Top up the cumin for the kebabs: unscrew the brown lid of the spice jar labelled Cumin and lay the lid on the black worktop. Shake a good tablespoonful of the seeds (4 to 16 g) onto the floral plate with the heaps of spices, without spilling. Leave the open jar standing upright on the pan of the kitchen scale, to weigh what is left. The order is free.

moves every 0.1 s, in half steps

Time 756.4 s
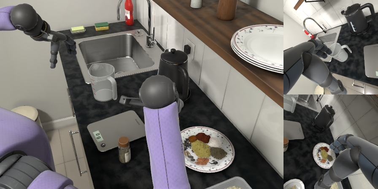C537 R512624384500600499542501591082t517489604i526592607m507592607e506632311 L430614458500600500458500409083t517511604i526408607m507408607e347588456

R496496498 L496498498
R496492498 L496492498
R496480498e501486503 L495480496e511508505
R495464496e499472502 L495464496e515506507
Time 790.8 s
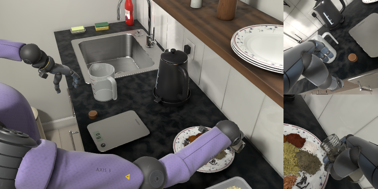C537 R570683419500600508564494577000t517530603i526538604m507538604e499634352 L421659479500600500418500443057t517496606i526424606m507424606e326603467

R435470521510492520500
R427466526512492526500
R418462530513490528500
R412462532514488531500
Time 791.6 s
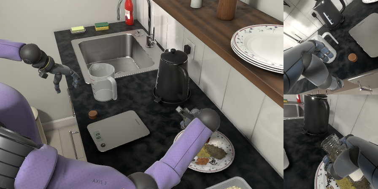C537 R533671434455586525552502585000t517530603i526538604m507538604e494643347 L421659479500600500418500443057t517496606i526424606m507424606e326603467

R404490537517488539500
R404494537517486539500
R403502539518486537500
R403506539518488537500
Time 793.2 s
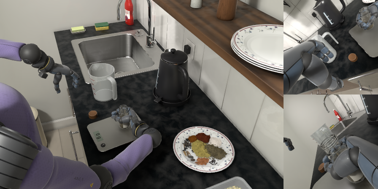C537 R469683460405518526526500596000t517530602i526538604m507538604e464662367 L421659479500600500418500443057t517496606i526424606m507424606e326603467

R499496497
hold
hold
hold
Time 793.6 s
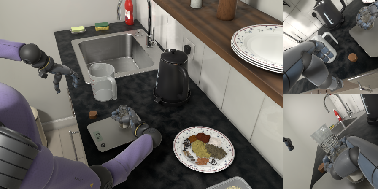C537 R469683460405518526526500596000t517530602i526538604m507538604e464662367 L421659479500600500418500443057t517496606i526424606m507424606e326603467

R499500497
R499504497
R498506499
R496508498
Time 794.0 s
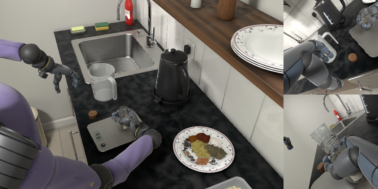C537 R469685460405518526526500596000t517530602i526538604m507538604e464661368 L421659479500600500418500443057t517496606i526424606m507424606e326603467

R496508498
R497496497
hold
hold
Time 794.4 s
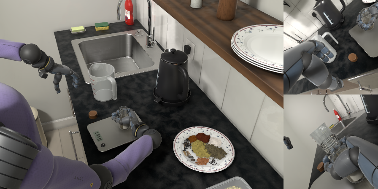C537 R469685460405519526526500596000t518530602i526538604m507538604e464661368 L421660479500600500418500443057t517496606i526424606m507424606e327603467

hold
hold
hold
Rt501512497i500492496m500497499
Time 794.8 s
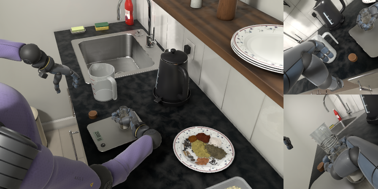C537 R469685460405519526526500596000t518530602i526538604m507538604e464661368 L421659479500600500418500443057t517496606i526424606m507424606e327603467

Rt500505499i500497499m500499500
Rt500499500i500501500m500501500
Rt500498500i500503500m500503500
Rt500496500i500505500m500505500
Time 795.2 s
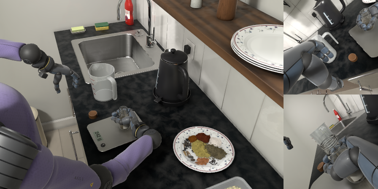C537 R469685460405519526526500596000t517526603i526541604m507541604e464661368 L421659479500600500418500443057t517496606i526424606m507424606e327603467

Rt500484502i500523501m500524501
Rt500469501i500540500m500540500
Rt501461499i500548499m500545500
Rt500474499i500530500m500528501
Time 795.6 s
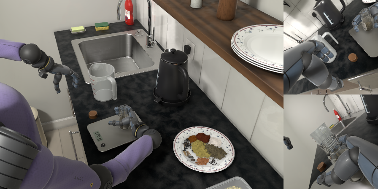C537 R469685460405519526526500596071t518494605i526582606m507582606e464661368 L421659479500600500418500443057t517496606i526424606m507424606e326603467

Rt501491499i500513500
Rt499502501i500502501
hold
R499496497
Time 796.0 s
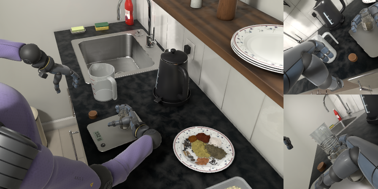C537 R469685460405519526526500596080t517492605i526588607m507588607e464661368 L421659479500600500418500443057t517496606i526424606m507424606e326603467

R511492494
R527488490t500501500
R541484488502500501500
R551480484
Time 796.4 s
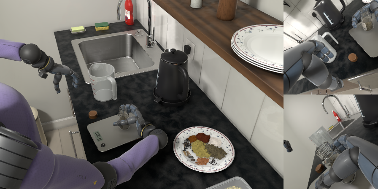C537 R476683458405518526526500597079t517493605i526588607m507588607e467659368 L421659479500600500418500443057t517496606i526424606m507424606e327603467

R558472480
R565462479
R562450480
R552442482
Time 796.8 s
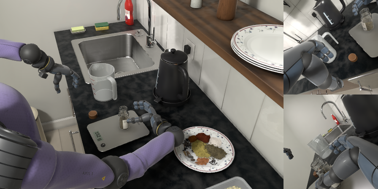C537 R490674455405518526526500596079t517493605i526588607m507588607e475654369 L421659479500600500418500443057t517496606i526424606m507424606e326603467

R542440484
R533444486
R524452491
R517462492
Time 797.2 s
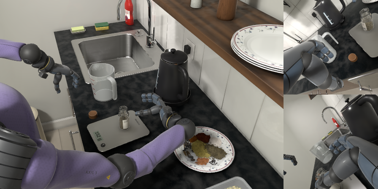C537 R497664453405518526526500596079t517493605i526588607m507588607e480650367 L421659479500600500418500443057t517496606i526424606m507424606e326603467

R510478493
hold
hold
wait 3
R496498498
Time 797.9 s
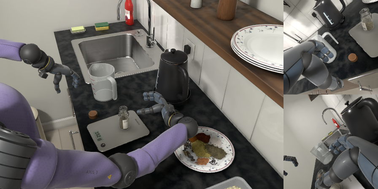C537 R498662452405518526526500596079t517493605i526588607m507588607e481649367 L421659479500600500418500443057t517496606i526424606m507424606e326603467

hold
hold
hold
hold
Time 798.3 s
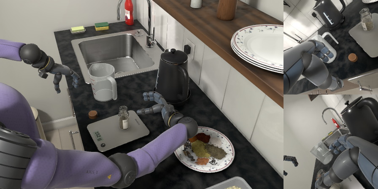C537 R498663452405518526526500596079t517493605i526588607m507588607e481649367 L421659479500600500418500443057t517496606i526424606m507424606e326603467

hold
hold
hold
hold
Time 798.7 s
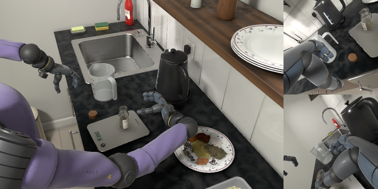C537 R498663452405518526526500596079t517493605i526588607m507588607e481649367 L421659479500600500418500443057t517496606i526424606m507424606e326603467

done
